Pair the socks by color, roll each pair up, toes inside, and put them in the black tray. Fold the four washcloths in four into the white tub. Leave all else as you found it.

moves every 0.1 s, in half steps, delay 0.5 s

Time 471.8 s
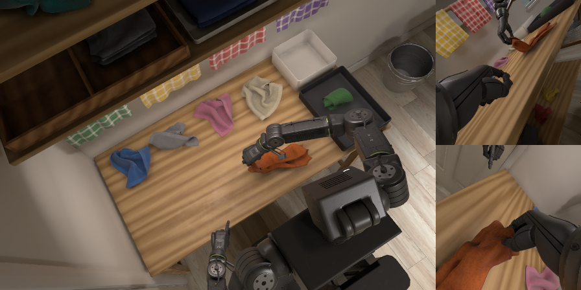C568 R504845367496600508413500451002t512534604i519550606m503550606r489544603l477544592e596780377 L477854295502593536495536407000t528435579i524411604m505466554r492468549l481468546e482779198

R454542468494480497500
R456538468496482498500
R459532471498484500500
R465522475500488500500
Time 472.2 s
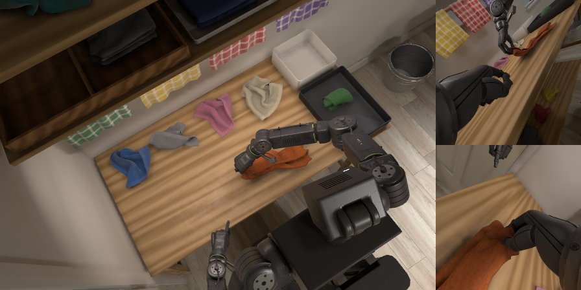C568 R496854362497600504418500442002t513534604i519549606m503550606r489544603l477544592e584785373 L477854295502593536495536407000t528435579i524411604m505466554r492468549l481468546e482779198

R474514481502492500500
R485508488
hold
hold
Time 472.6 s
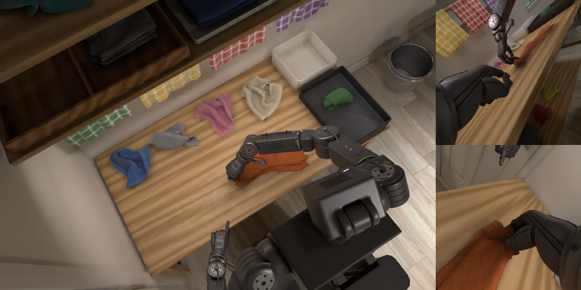C568 R488862357500600500426500433002t513535604i519550606m503550606r489544603l477544592e570788365 L477854295502593536495536407000t528435579i524411604m505466554r492468549l481468546e482779198

hold
hold
R502498498
R502500498
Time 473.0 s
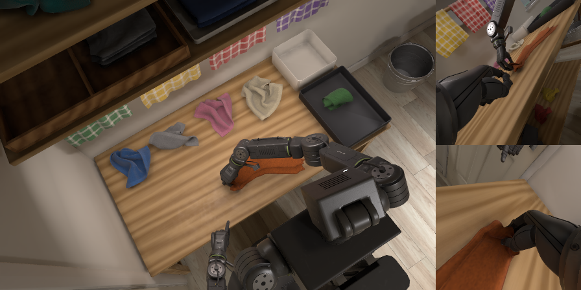C568 R483865353500600500430500429002t513535604i519550606m503550606r489544603l477544592e562789359 L477854295502593536495536407000t528435579i524411604m505466554r492468549l481468546e482779198

R502504498
R502508498
R500510498
R500508498t503528484i497482492m501490495r501500499l500501500
Rt501515493i498490496m501495497r500504500l500505500
Rt500498499i500499499m500501499r500507499l500506500
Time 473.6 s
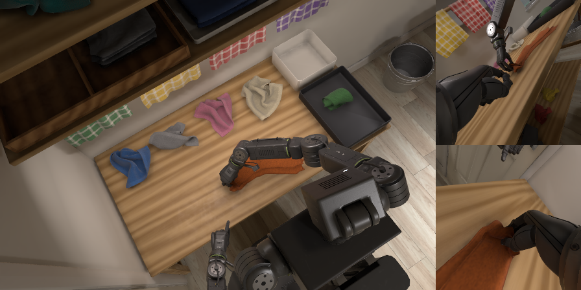C568 R482866353500600500430500429002t513535604i519550606m503550606r489544603l477544592e561789359 L477854295502593536495536407000t528435579i524411604m505466554r492468549l481468546e482779198

Rt500492501i502502500m500503500r500507500l500507500
Rt500491501i500503500m500503500r500506500l500506500 L502498500
Rt500492501l500505500
Rt500494500
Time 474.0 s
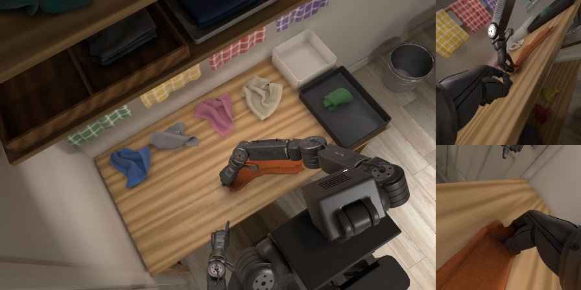C568 R482868353500600500430500429002t512535604i516550606m503550606r489544602l477545592e560789357 L477854295502593536495536407000t528435579i524411604m505466554r492468549l481468546e482779198

hold
Rt500493500i500504500m500504500r500505500l500505500
Rt501492500i500505500m500505500r500506500l500506500
Rt501493500
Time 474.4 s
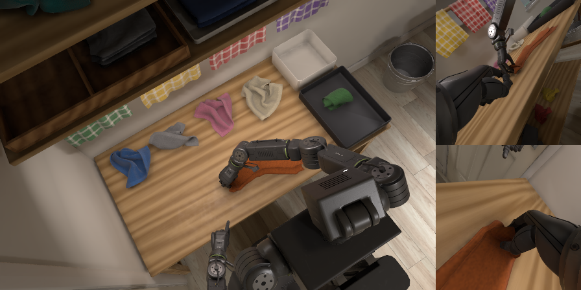C568 R482868353500600500430500429013t512527604i518552606m503553605r489552602l477553592e560789357 L477854295502593536495536407000t528435579i524411604m505466554r492468549l481468546e481779198

hold
Rt500494500i500505500m500505500r500504500l500504500
Rt500496500i500507500m500507500r500506500l500506500
Rt500499500
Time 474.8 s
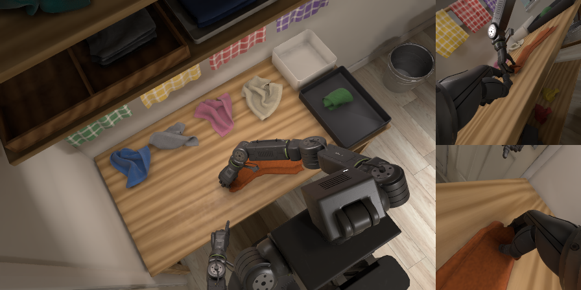C568 R482868353500600500430500429022t512521604i517555606m503555605r489556602l477558592e560789357 L477854295502593536495536407000t528435579i524411604m505466554r492468549l481468546e481779198

hold
hold
hold
Rt500495500i500505500m500505500r501505500l501505500
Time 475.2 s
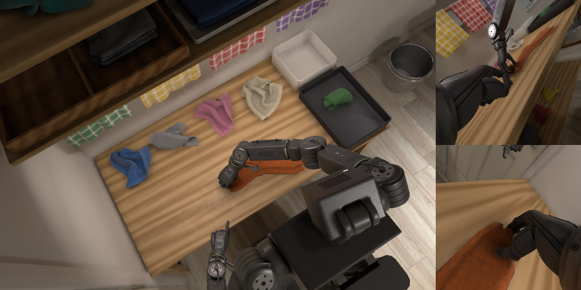C568 R482868353500600500430500429034t513514604i517561606m503561605r489561602l476563592e560789357 L477854295502593536495536407000t528435579i524411604m505466554r492468549l481468546e481779198

Rt500494500i500506500m500506500r501506500l501504500
Rr500505500l500504500
Rm500502500l500502500
Rl500502500
hold
Rt500495500i500505500m500505500r500505500l500504499
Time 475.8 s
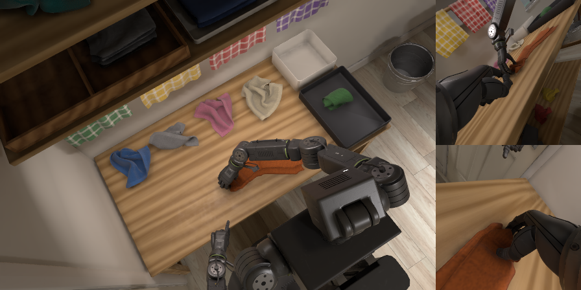C568 R482868353500600500430500429039t513514604i517565606m503565605r489565602l476567592e560789357 L477854295502593536495536407000t528435579i524411604m505466554r492468549l481468546e481779198

Rl500504499
hold
hold
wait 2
R504490500500502502500t500505500i500497500m500495500r500496500l500495501
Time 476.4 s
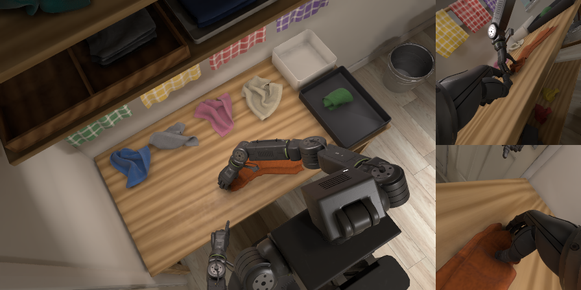C568 R482868353500600500430500429052t513507604i518572606m503572605r489572602l477574592e560789357 L477854295502593536495536407000t528435579i524411604m505466554r492468549l481468546e481779198

R508476501500504502500e523492525
R518458504498510504500i500497500m500495500r500495500e547488544
R535446510497514506500i500497500
R553442513497518506500t500502500i500501500m500499500r500496500l500497500
R565444516497520508500t500509500i500497500m500498500r500496500l500496500
